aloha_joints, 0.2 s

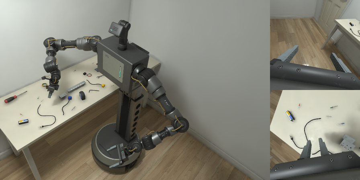R joints 68 57 -88 120 -76 -38 14, 468 -370 150, 33 -10 -94, -68 -71 -17, 26. L joints -9 63 -21 109 -17 -6 -127, 470 370 119, 68 -47 -56, -55 -83 4, 110. Torso joints 861. Base. Camera 977 866 1404, -59 -45 -67, -68 72 12
[-0.157, 1.093, -0.367, 1.905, -0.302, -0.099, -2.218, 1.00, 1.191, 0.996, -1.530, 2.093, -1.329, -0.663, 0.247, 0.24, 0.861, 0.000, 0.000, 0.000]

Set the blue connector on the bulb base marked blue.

[-0.174, 1.099, -0.361, 1.911, -0.288, -0.094, -2.220, 1.00, 1.193, 0.997, -1.531, 2.107, -1.337, -0.668, 0.262, 0.24, 0.860, 0.017, 0.000, -0.016]
